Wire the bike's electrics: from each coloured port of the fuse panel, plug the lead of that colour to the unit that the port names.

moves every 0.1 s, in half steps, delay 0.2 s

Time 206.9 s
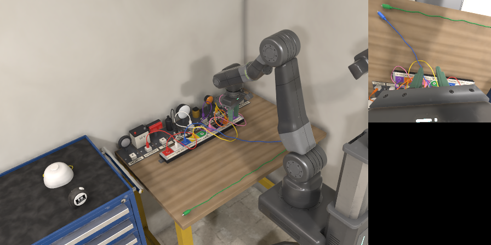C536 R535752594502600497438499421032e563636530

R608504510484478472500
R608508510486478470500
R606512509487476471500
R603522509488476470500
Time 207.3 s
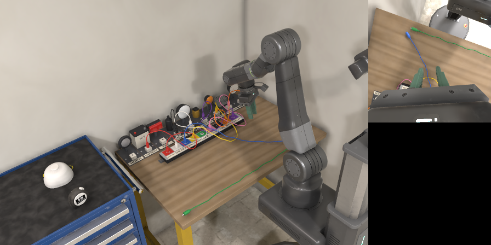C536 R558753597522597487453499412032e565638536

R599536509491478470500
R592552508491478470500
R581564505491478470500
R567578503494478469500
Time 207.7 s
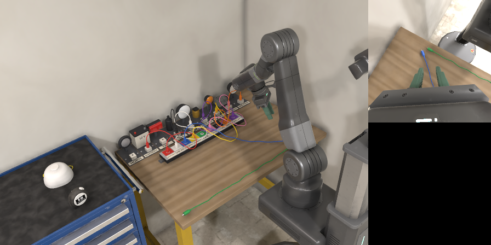C536 R579760599544589485469500405032e564642546

R556584502496476471500
R540578499497478472500
R528568497499482476500
R517552498498486483500
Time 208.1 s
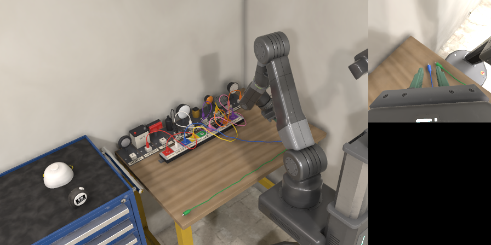C536 R593777599564576490485499401032e559654563

R511534499500490490500
R508520496501496496500
R505510497
hold
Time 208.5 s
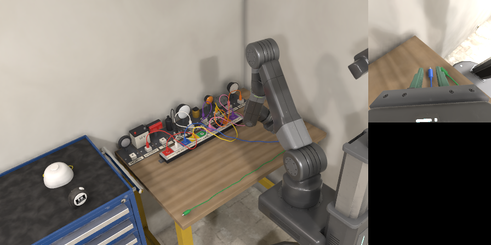C536 R596787599573568496495500400032e556662571

hold
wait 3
R500500497
hold
hold
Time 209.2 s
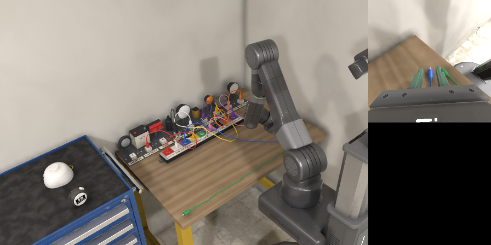C536 R597788599573568496494500400032e556662571

R500500497500500500493
R501516498500502500500
R504532498
R504536498500502500500
R503530497
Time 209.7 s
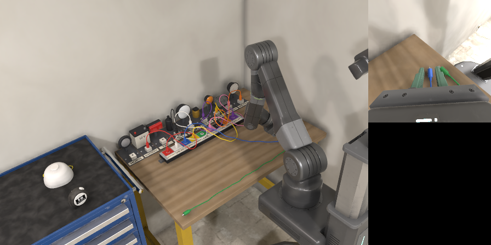C536 R597792599573568495493500400025e555665574

R500520497
R500510497
hold
hold
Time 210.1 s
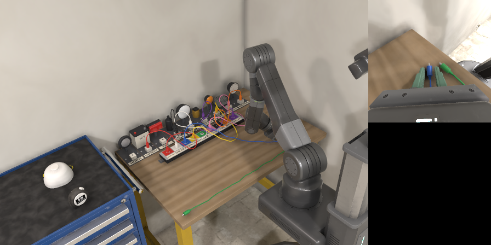C536 R597797599573568495493500400025e554669577

R501498498500500500475
hold
hold
hold
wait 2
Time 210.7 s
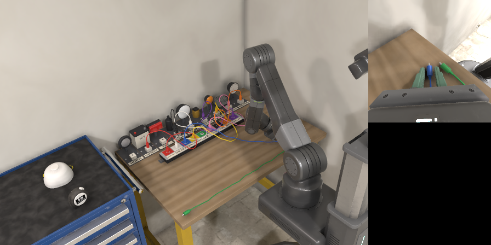C536 R597797599573568494493500400014e554669577

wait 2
R494482498502500501500
R490462500502500504500
R486440499501502508500
R481422498500502513500
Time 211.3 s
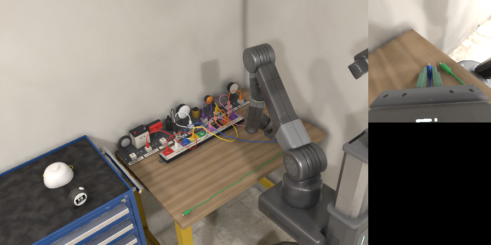C536 R596794599572569495493500400013e554666574

R474410497502502517500
R465404495502502517500
R452408489500502518500
R439418483502502520500
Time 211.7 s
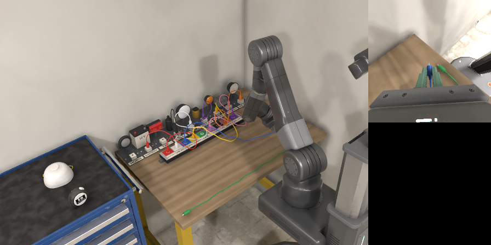C536 R591777599564577495492500400013e560649557

R428432477502504520500
R418446471500504518500
R410462468500502518500
R407476463502502520500
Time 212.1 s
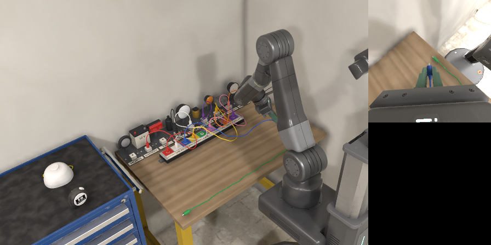C536 R577760595552585495490500401013e562640539

R404486460502504520500
R404494460502504520500
R404496460502502520500
R402496462502502520500
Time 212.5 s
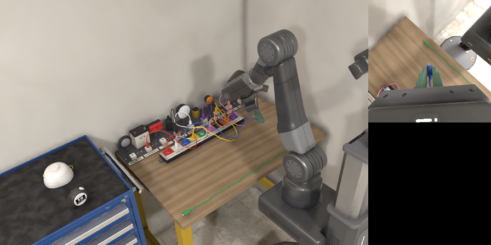C536 R556754587539592496488500401013e560637529

R402496462502504520500
R404498460502504520500
R404498460502502520500
R404496460502502520500
